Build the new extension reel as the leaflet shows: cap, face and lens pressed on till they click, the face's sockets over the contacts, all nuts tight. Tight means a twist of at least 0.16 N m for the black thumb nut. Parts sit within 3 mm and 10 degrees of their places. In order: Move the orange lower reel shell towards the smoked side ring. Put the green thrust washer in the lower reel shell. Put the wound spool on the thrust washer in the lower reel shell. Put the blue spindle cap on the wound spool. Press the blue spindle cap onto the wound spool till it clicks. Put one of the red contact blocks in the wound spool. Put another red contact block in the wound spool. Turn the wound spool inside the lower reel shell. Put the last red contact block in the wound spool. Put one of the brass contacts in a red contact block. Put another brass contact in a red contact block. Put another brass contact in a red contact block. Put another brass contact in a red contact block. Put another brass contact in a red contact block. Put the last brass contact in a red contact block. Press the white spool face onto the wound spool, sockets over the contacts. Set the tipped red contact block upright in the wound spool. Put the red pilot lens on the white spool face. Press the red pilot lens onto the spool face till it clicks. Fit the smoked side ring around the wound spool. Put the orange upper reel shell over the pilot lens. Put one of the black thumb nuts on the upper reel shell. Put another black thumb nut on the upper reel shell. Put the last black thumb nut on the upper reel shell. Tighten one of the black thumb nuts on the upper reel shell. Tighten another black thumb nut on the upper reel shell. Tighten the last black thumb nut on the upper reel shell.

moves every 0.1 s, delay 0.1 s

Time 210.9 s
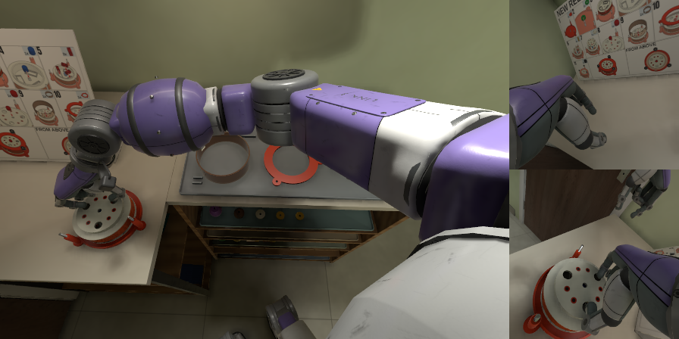C560 R415618296502600498403501475029t515516607i516577608m507543568r490542560e510561310 L366598281500600500564500423022t515479624i515428625m506457574r490460566e382530188 E471560

Ri500499499m500500505r500499505
hold
Rr500500502
R500496500m499500501r500500501
R500489500e500491504
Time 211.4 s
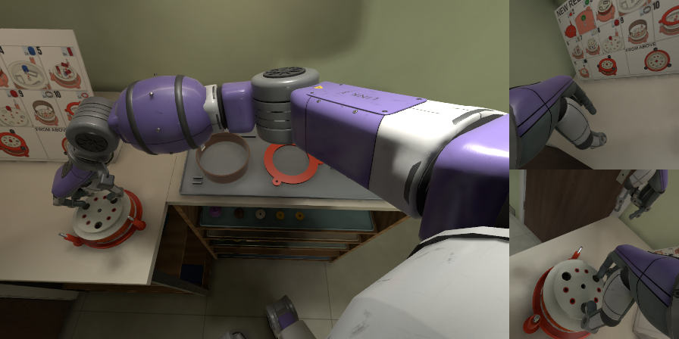C560 R415618296502600498403501475027t516517607i516576607m507543573r490540565e510560311 L366598281500600500564500423022t515479624i515428625m506457574r490460566e382530188 E471560

R500480500m500500501
R500471500
R500474500
hold
R500496500
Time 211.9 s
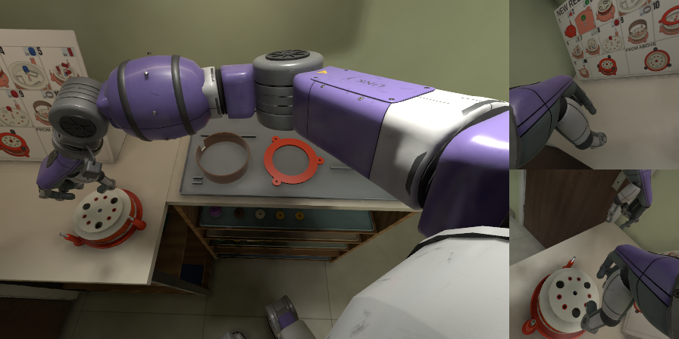C560 R415607297502600498403501475027t516517607i516576607m506543574r490540566e510555314 L366598281500600500564500423022t515479624i515428625m506457574r490460566e382530189 E471560

hold
hold
Rt501500501i500501502
Rt501496508i498507510
Rt501486515i498518516
Rt501477515i499523513
